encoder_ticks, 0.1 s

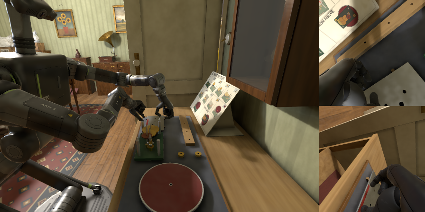R joints 69 0 -85 96 28 -61 -3, 440 205 49, 57 0 -82, -1 100 0, 28, tips 15 17 125, 15 76 126, 6 44 74, -10 40 66, -21 39 60. L joints 72 38 -65 86 59 -86 42, 556 207 45, -38 0 -93, -93 0 38, 13, tips 17 -27 106, 18 -67 108, 6 -43 75, -10 -40 66, -21 -39 60. Torso joints 203. Base. Camera 568 -627 431, -3 94 -35, 100 2 -3
2830,2046,1086,3136,2369,1359,2013,28,15,17,125,15,76,126,6,44,74,-10,40,66,-21,39,60,2869,2480,1310,3027,2723,1073,2530,13,17,-27,106,18,-67,108,6,-43,75,-10,-40,66,-21,-39,60,203,0,0,2048

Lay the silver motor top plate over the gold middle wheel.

2827,2046,1084,3132,2367,1363,2013,28,15,18,124,15,76,126,6,44,74,-10,40,66,-21,39,60,2864,2481,1309,3026,2720,1078,2530,13,17,-27,106,17,-67,107,6,-43,74,-10,-40,66,-21,-39,60,203,0,0,2048
